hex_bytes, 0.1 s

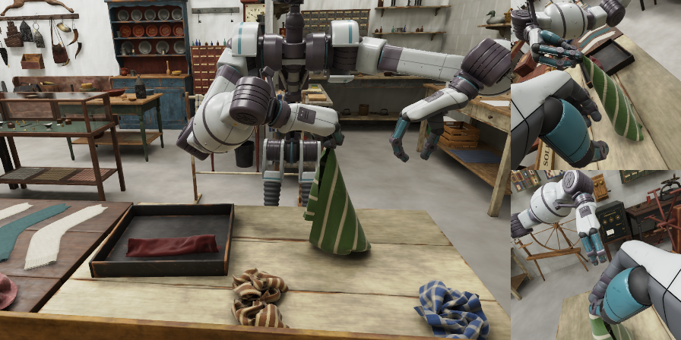R 184 243 850, 40 63 67, 88 -6 -46, 0, tips 18 49 153, 25 64 155, 6 58 153. L 399 278 825, -2 100 4, 100 2 -2, 36, tips 22 -30 153, 30 -86 155, 6 -86 155. Base. Camera 1402, -1 36 93, 100 2 0

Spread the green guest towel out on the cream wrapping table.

82480F7C985577E783FFE8008008008008008008008008007E080B80883484D773B1F800800800800800800800800800800800800
